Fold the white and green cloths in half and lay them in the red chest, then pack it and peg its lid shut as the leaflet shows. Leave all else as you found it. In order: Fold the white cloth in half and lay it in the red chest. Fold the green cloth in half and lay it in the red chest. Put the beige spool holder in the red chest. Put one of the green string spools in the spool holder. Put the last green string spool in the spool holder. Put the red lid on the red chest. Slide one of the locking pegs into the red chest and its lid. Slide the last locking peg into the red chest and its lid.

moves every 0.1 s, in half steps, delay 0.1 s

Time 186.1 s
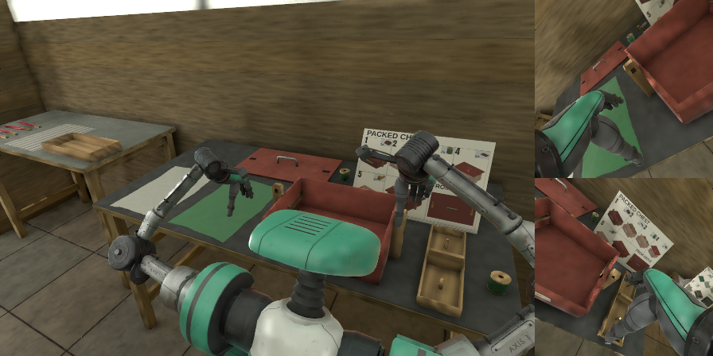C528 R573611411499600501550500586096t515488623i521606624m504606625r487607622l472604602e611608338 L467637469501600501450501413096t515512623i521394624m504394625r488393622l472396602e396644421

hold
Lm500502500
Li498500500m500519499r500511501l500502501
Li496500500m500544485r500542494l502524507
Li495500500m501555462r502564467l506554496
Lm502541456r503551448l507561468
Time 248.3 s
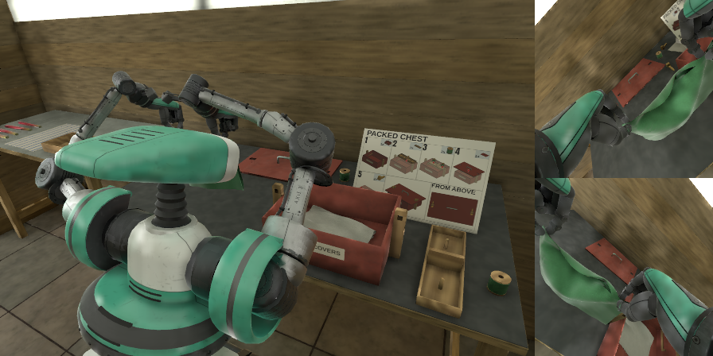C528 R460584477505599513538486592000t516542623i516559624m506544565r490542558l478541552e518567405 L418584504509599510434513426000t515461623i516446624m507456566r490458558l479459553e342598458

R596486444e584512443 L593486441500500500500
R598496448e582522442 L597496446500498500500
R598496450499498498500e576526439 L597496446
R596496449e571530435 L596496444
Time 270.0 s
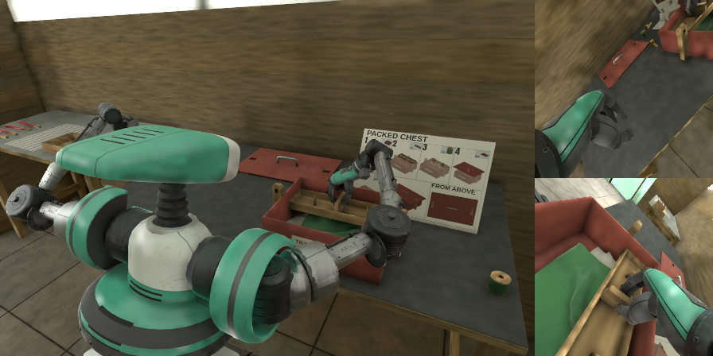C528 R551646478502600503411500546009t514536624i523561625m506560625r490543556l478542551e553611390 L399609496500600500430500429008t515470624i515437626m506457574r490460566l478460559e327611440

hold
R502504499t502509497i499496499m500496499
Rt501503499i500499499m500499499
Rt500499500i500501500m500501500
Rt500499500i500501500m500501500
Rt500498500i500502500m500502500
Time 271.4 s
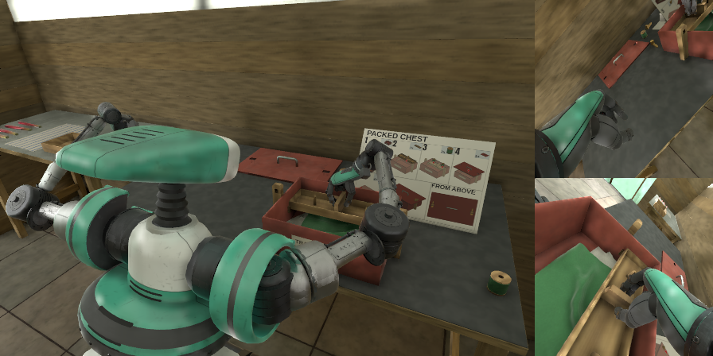C528 R551646478502600503411501546021t515529624i523566625m506565625r490541560l478540554e553611390 L399609496500600500430500429008t515470624i515437626m506457574r490460566l478460559e327611440

R500434500m501500500r500500502l500500502e494464512
R500420500r500500502l501499502e491456514
R497422500l501499503e489460516
R499434498r500499501
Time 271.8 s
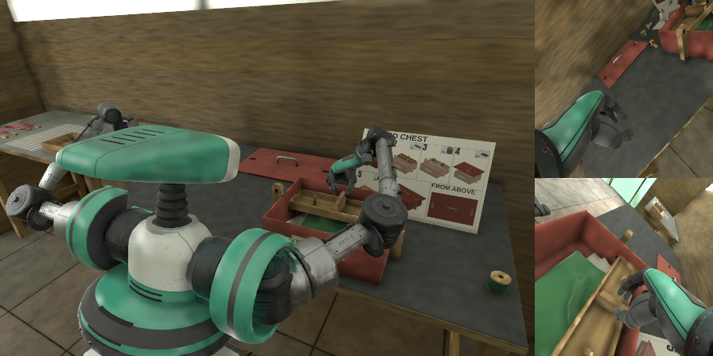C528 R551633478502600503411500546022t515528624i523566625m506565625r490541564l478539558e551604392 L399609496500600500430500429008t515470624i515437626m506457574r490460566l478460559e327611440

R500450500r500499501
R500466500r500499501
R500482500
R500490500
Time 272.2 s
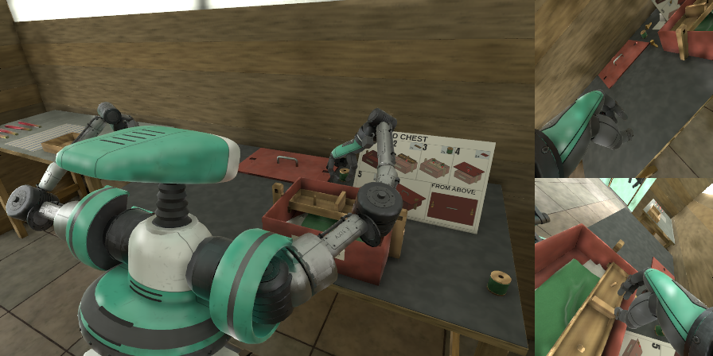C528 R551622478502600503411500546022t515528624i524566625m507565625r490540566l479539560e549599394 L399609496500600500430500429008t515470624i515437626m506457574r490460566l478460559e327611440

R500496500
hold
hold
R513476488498504501500t500493500i500506500m500507500
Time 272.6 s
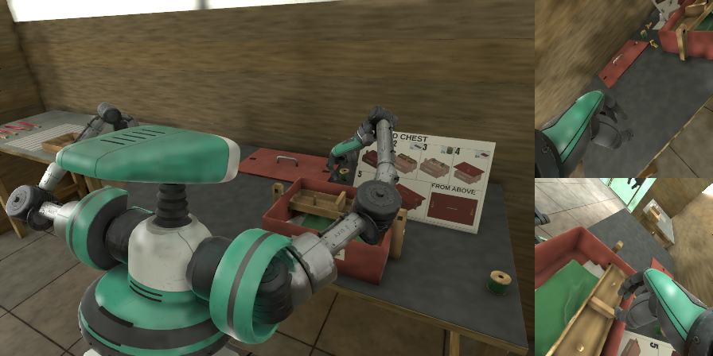C528 R551621478502600503411500546022t515528624i524566625m507565625r490540566l479539560e549598395 L399609496500600500430500429008t515470624i515437626m506457574r490460566l478460559e327611440

R528454474498512501500t500488500i500512500m500512500
R548454457500524500500t500483500i500516500m500517500
R563474444500532500500t500486500i500513500m500513500
R572494437500536500500e542506422
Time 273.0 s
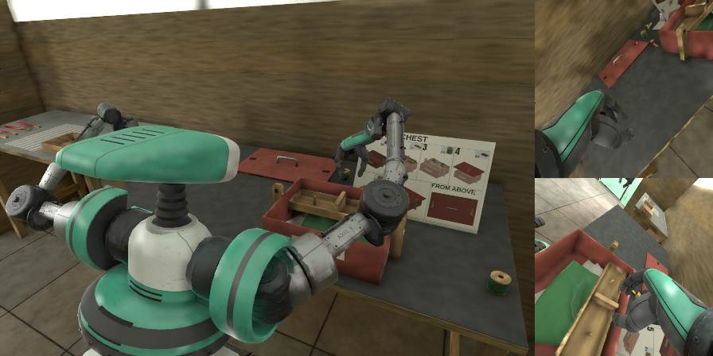C528 R558614471502600502417500556049t515515624i524579625m507579625r490540566l479539560e551596391 L398609496501600500430500429008t515470624i515437626m506457574r490460566l478460559e327611440

R575508437500538500500e538510417
R572516437498538501500e532512422
R572522437498538501500e526516424
R571524438500536500500e519516421
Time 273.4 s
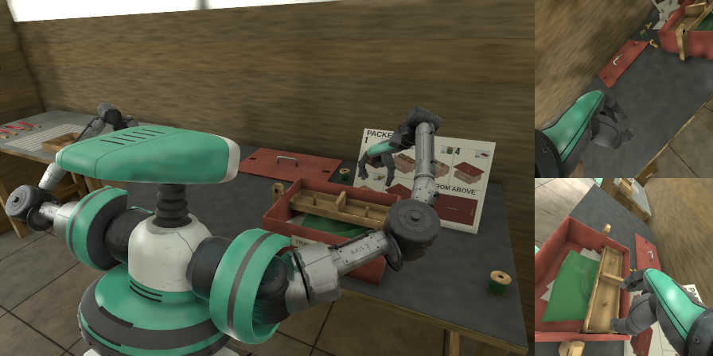C528 R574616458501600501436500577060t515509624i524584625m507584625r490540566l479539560e559598374 L399609496500600500430500429008t515470624i515437626m506457574r490460566l478460559e327611440

R571528438500536500500
R571528438500538500500
R571530438500538500500
R569532439498538501500
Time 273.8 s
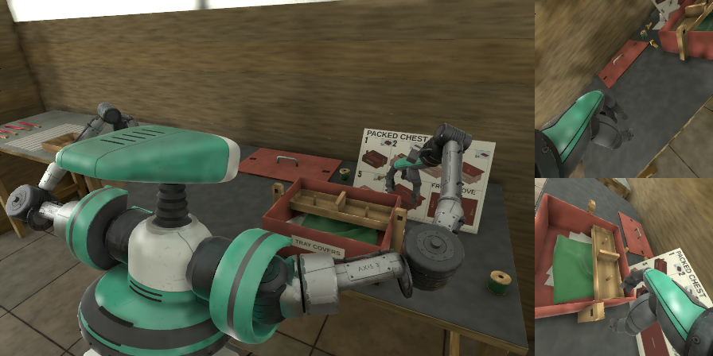C528 R589622445501600501459500591060t515509624i524584625m507584625r490540566l479539560e562602358 L399609496500600500430500429008t515470624i515437626m506457574r490460566l478461559e327611440

R569532439498536501500
R569534439500536500500
R569536439500538500500
R569536439499538498500
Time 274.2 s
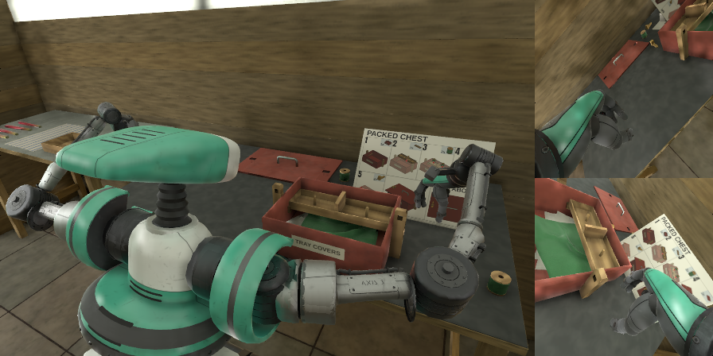C528 R604629431501600500485500599060t515509624i524584625m507584625r490540566l479539560e562605346 L399609496500600500430500429008t515470624i515437626m506457574r490460566l478460559e327611440

R568534440499538498500
R568534440500536500500
R568536440500536500500
R569536439500538500500
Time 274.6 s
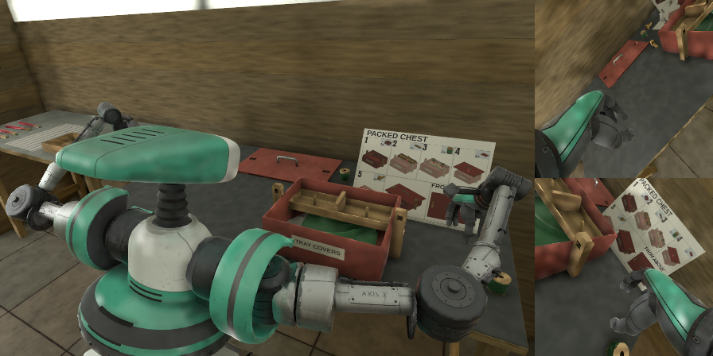C528 R618637418500600500513500599060t515509624i524584625m507584625r490540566l479539560e561608338 L399609496500600500430500429008t515470624i515437626m506457574r490460566l478461559e327611440

R568536440500538500500
R564532445500534500500
R559530449499532498500
R546522461499524498500
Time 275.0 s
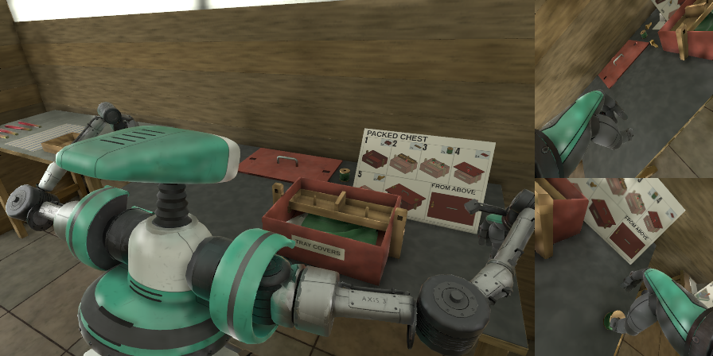C528 R632644406499600500539500592060t515509624i524584625m507584625r490540566l479539560e560609334 L399609496500600500430500429008t515470624i515437626m506457574r490460566l478460559e327611440

R530516473500516500500
R515508487502510499500
R507504492e501494494
hold
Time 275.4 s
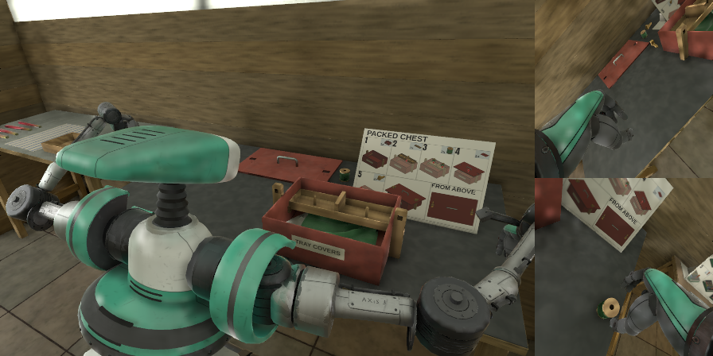C528 R638648401500600500549500587060t515509624i524584625m507584625r490540566l479539560e560610333 L399609496500600500430500429008t515470624i515437626m506457574r490460566l478460559e327611440

R502498499
hold
hold
R497520500
R495542496
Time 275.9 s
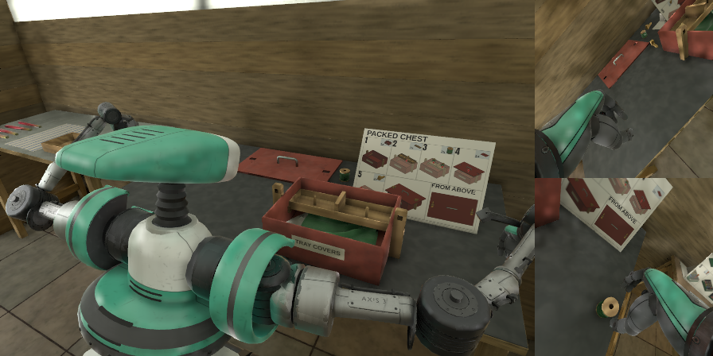C528 R638648401500600500549500587060t515509624i524584625m507584625r490540566l479539560e560609333 L399609496500600500430500429008t515470624i515437626m506457574r490460566l478460559e327611439

R496552495
R498548497t500504500i500497500m500497500
R499544498t500507500i500495500m500495500
R499536498i500495500
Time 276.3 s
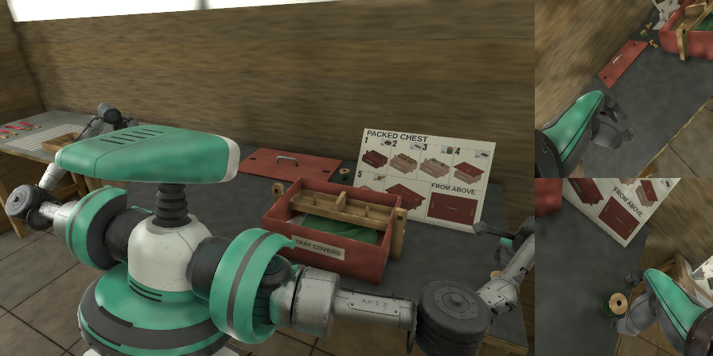C528 R638657400500600500549500587059t515509624i524584625m507584625r490540566l479539560e559610331 L399609496500600500430500429008t515470624i515437626m506457574r490460566l478461559e327611439

R500522500t500505500i500495500m500495500
Rt500504500i500495500m500495500
Ri500495500m500495500
Rt500504500i500495500m500495500
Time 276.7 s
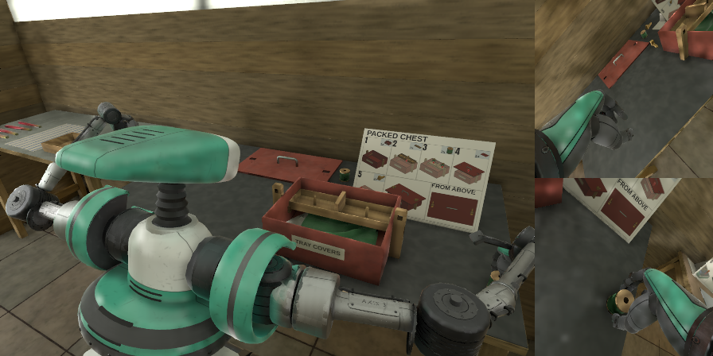C528 R638662400500600500549500587046t515516624i524577625m507577625r490540566l479539560e559611331 L399609496500600500430500429008t515470624i515437626m506457574r490460566l478460559e327611439

Ri500495500m500495500
Rt500504500i500495500m500495500
Rt500499500i500495500m500501500
Rt500502500i500499500m500499500
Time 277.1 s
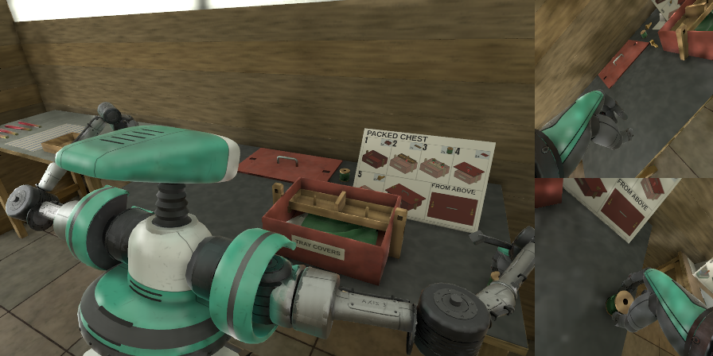C528 R638662400500600500549500587038t515519624i524571625m507573625r490540566l479539560e559611331 L399609496500600500430500429008t515470624i515437626m506457574r490460566l478461559e327611439

Rt501510498i500497499m499495498r500500498l500501498
Rt502518497i499494499m499492498r500500497l501500497
Rt501514498i499495499m500494498l501500497
Ri499494499m500493498r500500497l501500497
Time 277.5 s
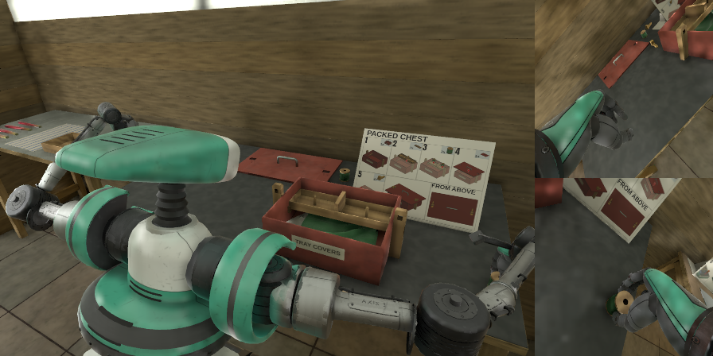C528 R638662400500600500549500587036t515520624i524570625m506572625r490540564l479539558e559611331 L399609496500600500430500429008t515470624i515437626m506457574r490460566l478460559e327611439

R498494501t501513498i499493498m500492498r500500497
R492472509l500500498
R481446519t501514497r500500497l500500498
R465428533t501515497l500500498
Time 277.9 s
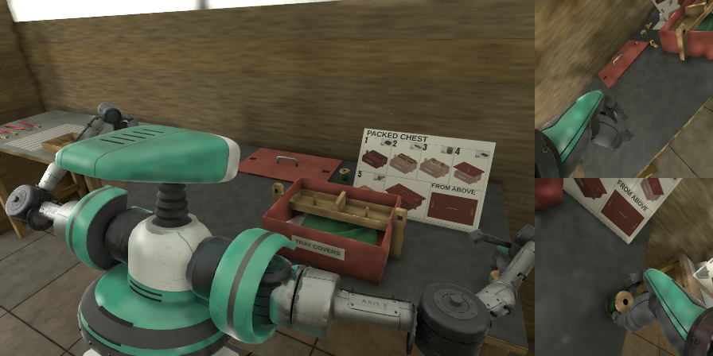C528 R637660401500600500549500587036t515520624i523570625m506572625r490540561l479539555e559611331 L399609496500600500430500429008t515470624i515437626m506457574r490460566l478460559e327611439

R452424546r500501497l500501498
R444426556t501516497i499493499m500492498l500501498
R441434561t501518496i499492498m500491497
R438440564498500501500t501519496i499491498r499501499l500501499
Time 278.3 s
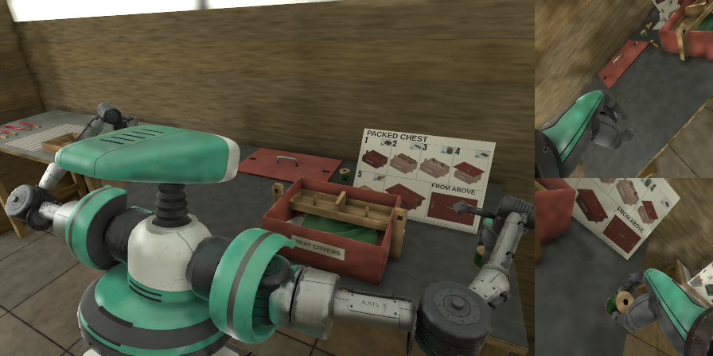C528 R628645410500600500549500587036t515520624i523570625m506572625r490541558l479540552e559609330 L399609496500600500430500429008t515470624i515437626m506457574r490460566l478460559e327611439

R438440564
R436442565r500501499l500501499e507484522
R434444566500500500500r500501499l500501499
R433446564
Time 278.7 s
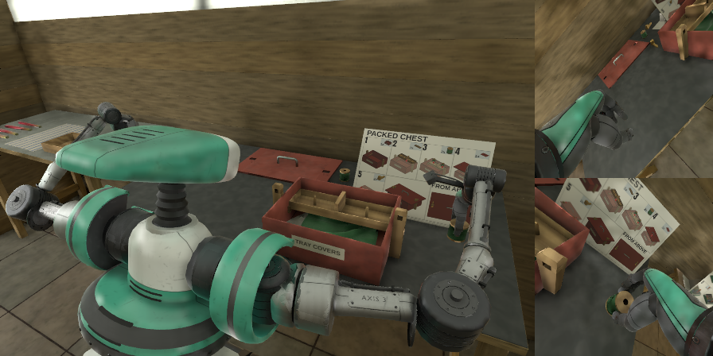C528 R615633424500600500549500587035t515520624i524570625m506572625r490541557l478541551e560607334 L399609496500600500430500429008t515470624i515437626m506457574r490460566l478460559e327611440

R433450567
R433452567
R431454568
R429458569
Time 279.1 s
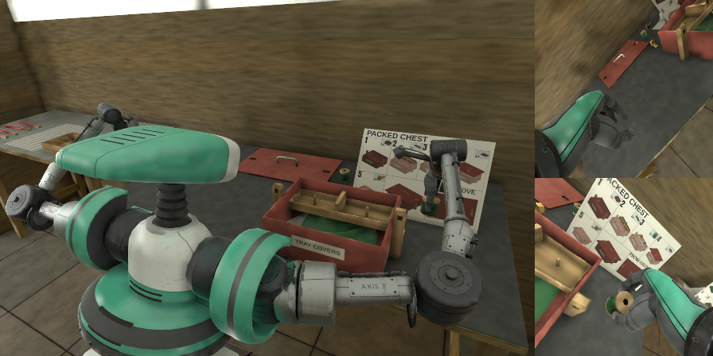C528 R600622438500600500549500587035t515520624i524570625m506572625r490542556l478542551e562604343 L399609496500600500430500429008t515470624i515437626m506457574r490460566l478460559e327611440

R429466572
R427478573e497478557
R426492572
R430516567
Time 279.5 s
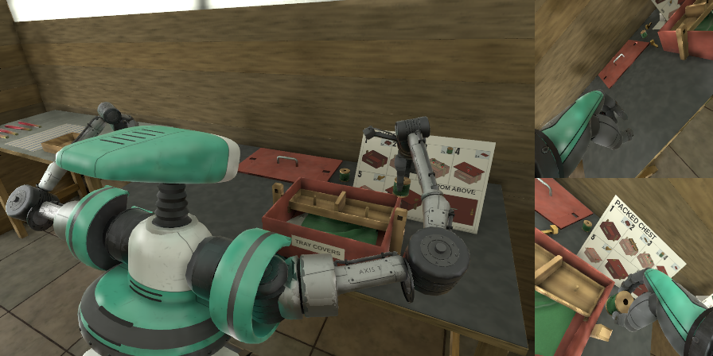C528 R585615453499600500549501587035t515520624i524570625m506572625r490542556l478542551e562600356 L399609496500600500430500429008t515470624i515437626m506457574r490460566l478460559e327611440

R438544561
R456568545
R473576527
R487564512
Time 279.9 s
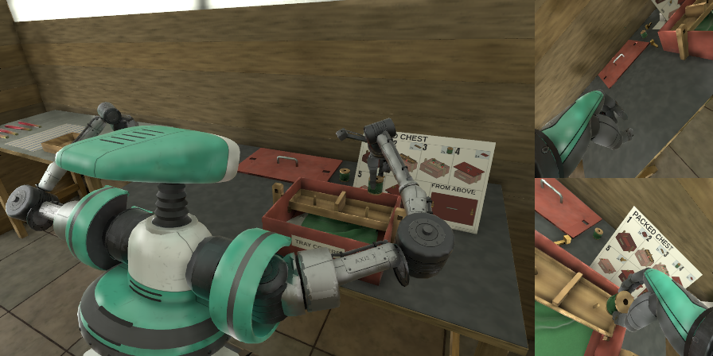C528 R573623466500600499549501587035t515520624i524570625m506572625r490542556l478542551e561601364 L399609496500600500430500429008t515470624i515437626m506457574r490460566l478460559e327611440

R492544503
R497526500e501502492
R500512500
hold
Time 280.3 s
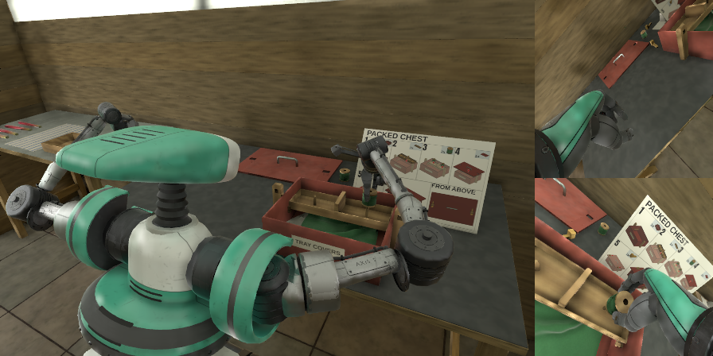C528 R571634468500600500549501587035t515520624i524570625m506572625r490542556l478542551e562604364 L399609496500600500430500429008t515470624i515437626m506457574r490460566l478460559e327611440

hold
hold
R496506501499500498500
R490512503496500498500t500519495r500501500
R491518502
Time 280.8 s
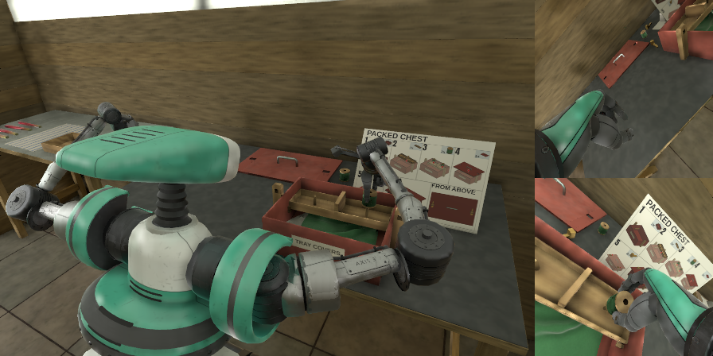C528 R571634468500600499549501587035t515520624i524570625m506572625r490542556l478542551e562604364 L399609496500600500430500429008t515470624i515437626m506457574r490460566l478460559e327611440

R497522500
R500530500
R500534500
R499536498
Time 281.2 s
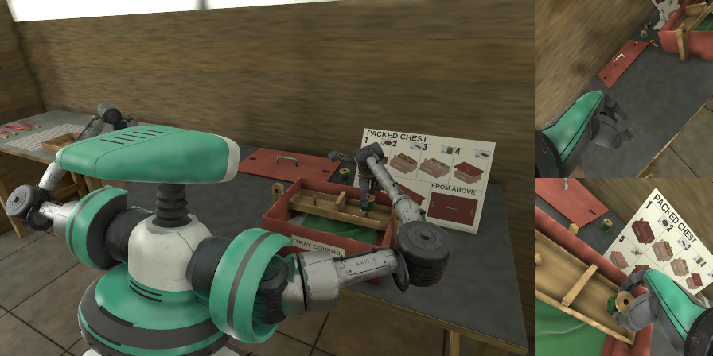C528 R569639468500600498549502587035t514521624i524570625m506572625r490543556l478542551e562605364 L399609496500600500430500429008t515470624i515437626m506457574r490460566l478460559e327611440

R499530498
R499518498
R500506500
hold
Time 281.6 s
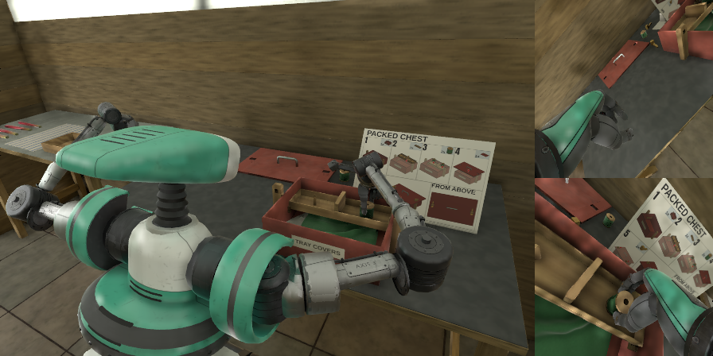C528 R569646468500600498549502587035t514521624i524570625m506572625r490543556l478542551e562607364 L399609496500600500430500429008t515470624i515437626m506457574r490460566l478461559e327611440

hold
Rt502514497i499494498m500493498
Rt501505500i500498500m500498500
Rt500499500i500501500m500501500
Rt500499500i500502500m500502500
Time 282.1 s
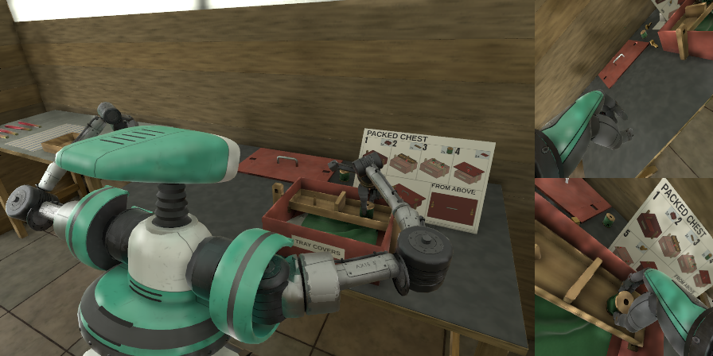C528 R569646468501600498549502587036t514520624i524570625m506572625r490543556l478542551e562607364 L399609496500600500430500429008t515470624i515437626m506457574r490460566l478460559e327611440

Rt500499500i500502500m500502500
Rt500498500i500503500m500502500
Rt500495500i500507500m500505500r500499501l500499501
Rt501494500i500508500m500506500r500497503
Rt501497500r500498506l501498505
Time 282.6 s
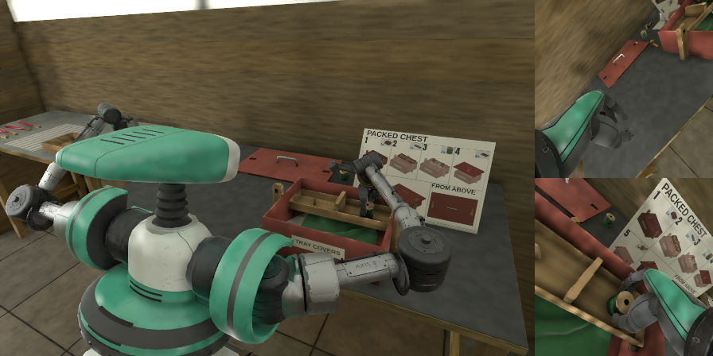C528 R569646468500600498549502587043t514517624i524574625m506575625r490543556l478542551e562607364 L399609496500600500430500429008t515470624i515437626m506457574r490460566l478461559e327611440

Rt501499500m500505500l501499504
R500496500r500500503l501498504
R500476500r500500502l500499504
R501450502r500500502l500500504
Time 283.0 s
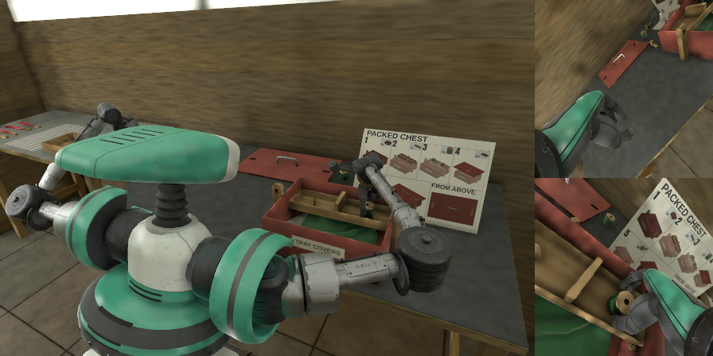C528 R569646468501600498549502587052t514513624i524580625m506580625r490540562l479539555e562607363 L399609496500600500430500429008t515470624i515437626m506457574r490460566l478461559e327611440

R501426502m499500500r500500502
R500412500m500499500r500500502e495466514
R502414499r500500502
R499426498
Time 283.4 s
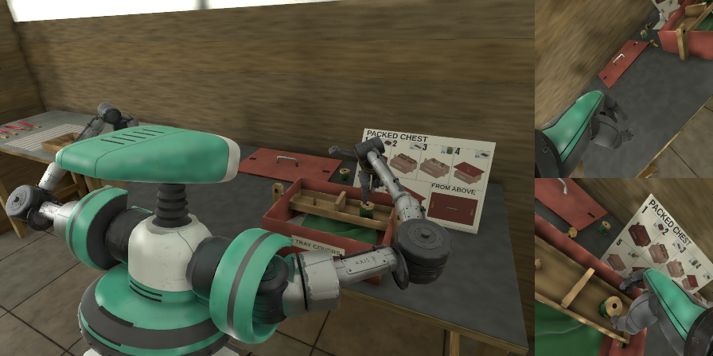C528 R570632468500600498549502587052t515513624i524580625m506581625r490540564l478539559e561603365 L399609496500600500430500429008t515470624i515437626m506457574r490460566l478460559e327611440

R500446500
R500462500
R500480500
R500490500
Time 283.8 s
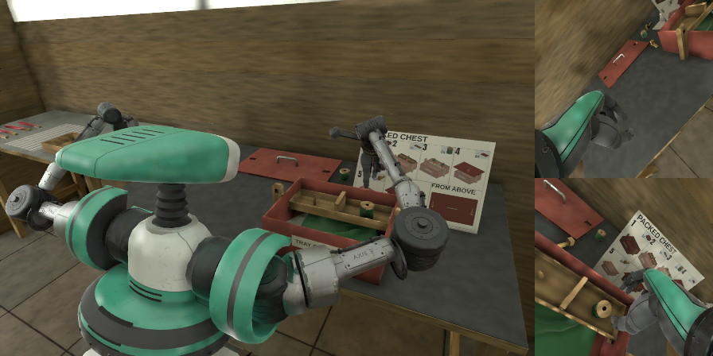C528 R569620468500600498549502587052t515513624i524580625m506581625r490540566l478539559e560599368 L399609496500600500430500429008t515470624i515437626m506457574r490460566l478460559e327611440

R500496500
hold
hold
hold
R482500516t500496500i500504500m500503500
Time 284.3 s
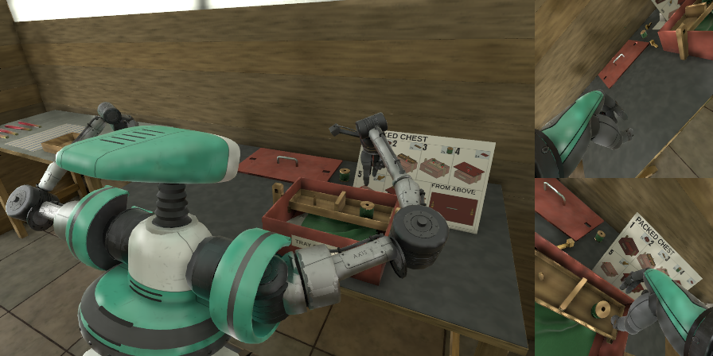C528 R569618468500600498549502587052t515513624i524580625m506581625r490540566l478539559e560598368 L399609496500600500430500429008t515470624i515437626m506457574r490460566l478461559e327611440

R465502536
R448504554500502500500m500503500
R438504564e478488558
R433504567e472482563
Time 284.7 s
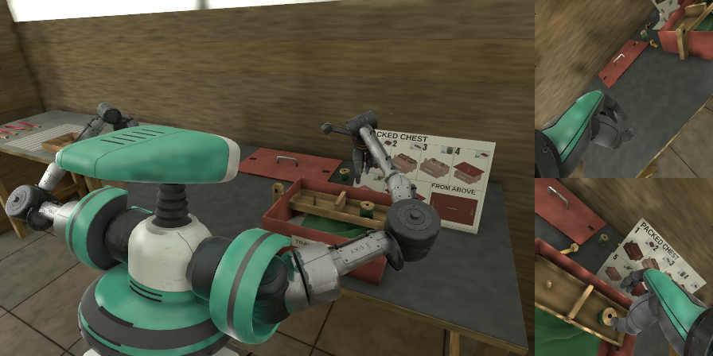C528 R563619475500600498549502587059t514510624i524584625m506584625r490540566l478539559e558598375 L399609496500600500430500429008t515470624i515437626m506457574r490460566l478460559e327611440

R433502567503500500500
R433500564
R435506563
R440504560
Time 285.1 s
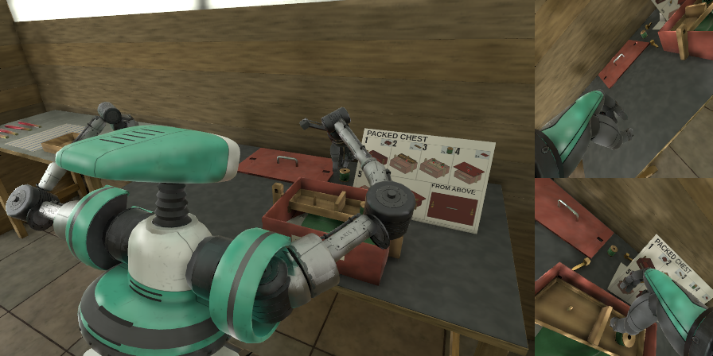C528 R549619489500600499550501587059t514510624i524584625m506584625r490540566l478539559e552595388 L399609496500600500430500429008t515470624i515437626m506457574r490460566l478461559e327611440

R449504552503500500500
R461500539
R473500525
R485498513
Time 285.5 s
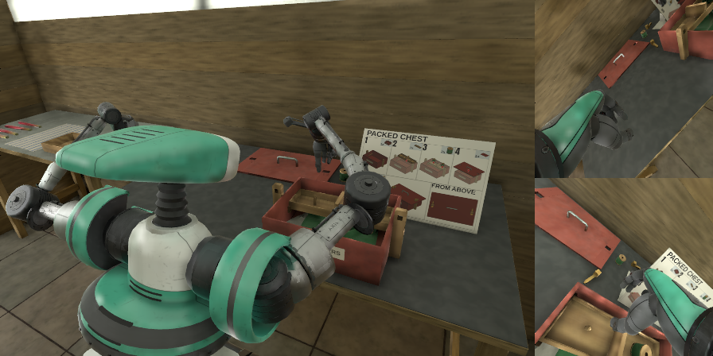C528 R538620501500600499550501587059t514510624i524584625m506584625r490540566l478539559e544595399 L399609496500600500430500429008t515470624i515437626m506457574r490460566l478460559e327611440

R495500506
hold
hold
hold
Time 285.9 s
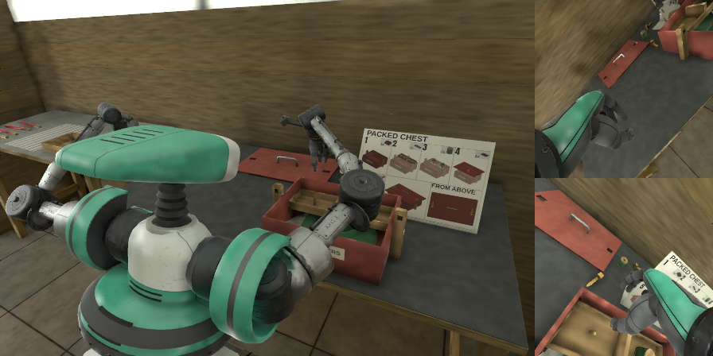C528 R536620503500600500550500587059t514510624i524584625m506584625r490540566l478539559e542595401 L399609496500600500430500429008t515470624i515437626m506457574r490460566l478461559e327611439

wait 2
B503500500
B508500500
B515501500
B521501500
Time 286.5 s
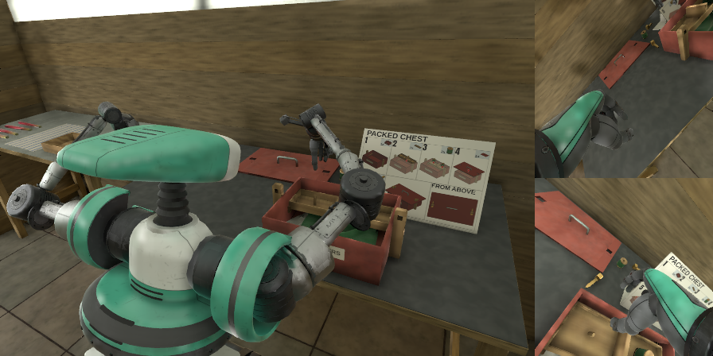C528 R537620504500600500550500587059t514510624i524584625m506584625r490540566l478539559e543595402 L399609497501600500430501429008t515470624i515437626m506457574r490460566l478461559e328611441

B526501501
B530501501
B534501501
B537501500
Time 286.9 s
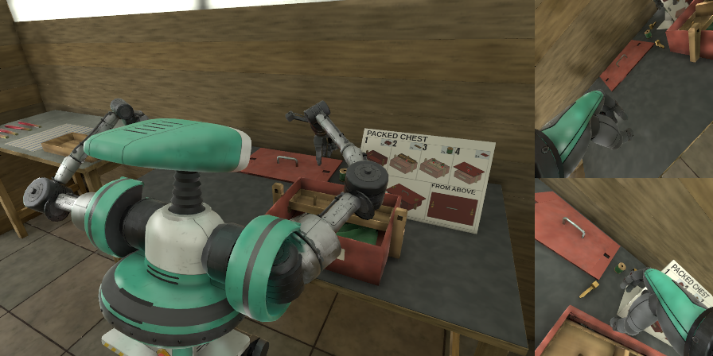C528 R542620515500600500550500587059t514510624i524584625m506584625r490540566l478539559e548595412 L405609508500600500430500429008t515470624i515437626m506457574r490460566l478460559e333611450

B538501501
B538501501
B537501501
B536501500
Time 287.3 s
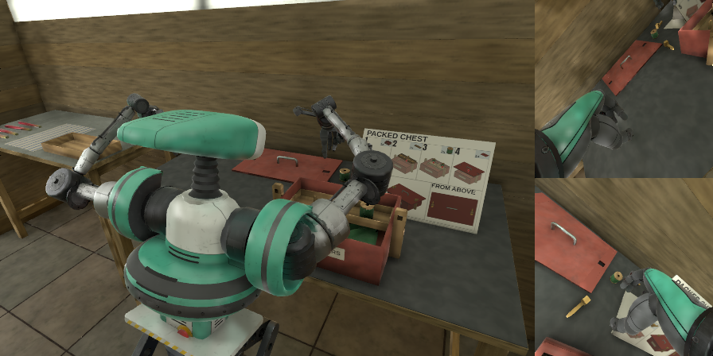C528 R550621530500600500549500587059t514510624i524584625m506584625r490540566l478539559e555595426 L412609522500600500430500428008t515470624i515437626m506457574r490460566l478461559e340611464

R499498498 B534501500
B530501500
B525501501
B520501501
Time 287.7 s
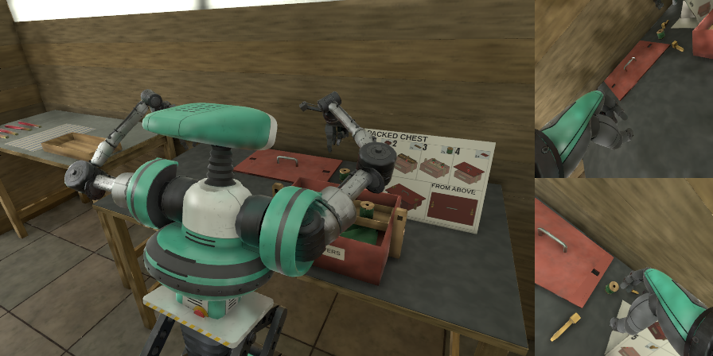C528 R556621542500600500549501587059t514510624i524584625m506584625r490540566l478539559e562595439 L419609535500600500430500428008t515470624i515437626m506457574r490460566l478460559e347611476

B515501500
B509500500
hold
hold
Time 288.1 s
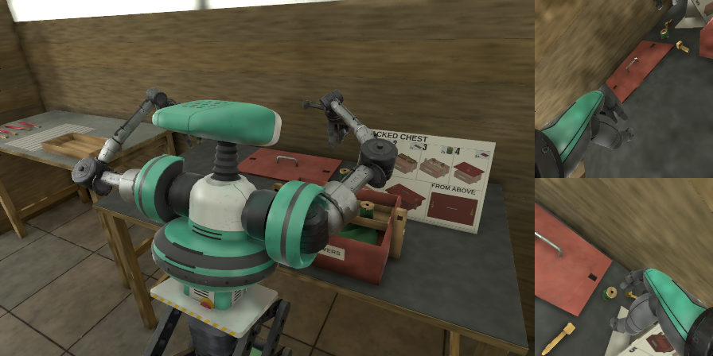C528 R558621547500600500549501587059t514510624i524584625m506584625r490540566l478539559e565595445 L421609540500600500430500428008t515470624i515437626m506457574r490460566l478461559e350611482

hold
hold
hold
hold
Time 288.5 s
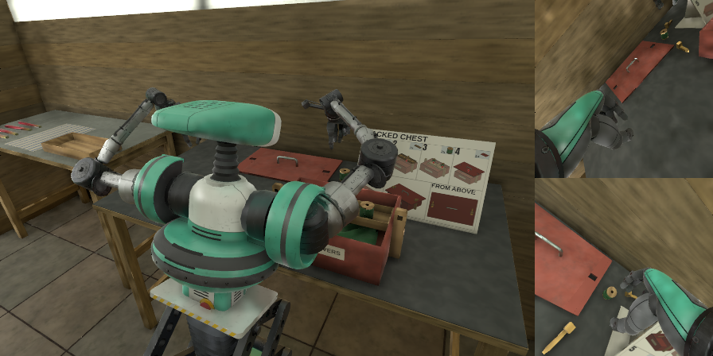C528 R558620547500600500549500587059t514510624i524584625m506584625r490540566l478539559e565595445 L421609539500600500430500428008t515470624i515437626m506457574r490460566l478461559e350611482

hold
hold
R512524513
R527550530
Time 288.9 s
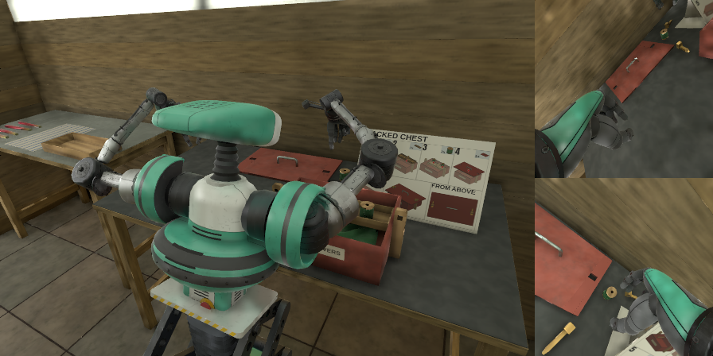C528 R558621547500600500549500587059t514510624i524584625m506584625r490540566l478539559e565595445 L421609539500600500430500428008t515470624i515437626m506457574r490460566l478460559e350611482

R538574541
R542580546
R542580546
R536572543
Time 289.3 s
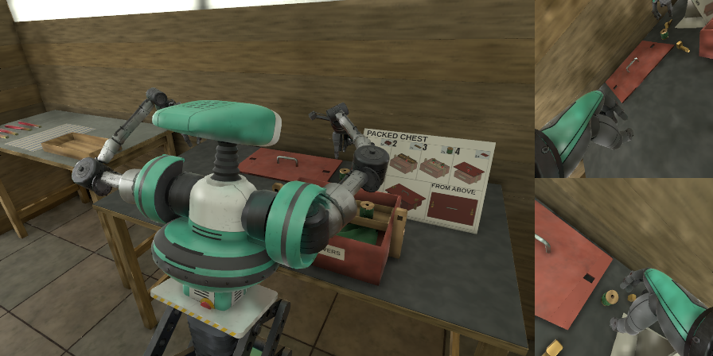C528 R566636556499600499549501587059t514510624i524584625m506584625r490540566l478539559e562601450 L421609539500600500430500428008t515470624i515437626m506457574r490460566l478461559e350611482

R529556533
R519538523
R511520512
R505510506502500499500
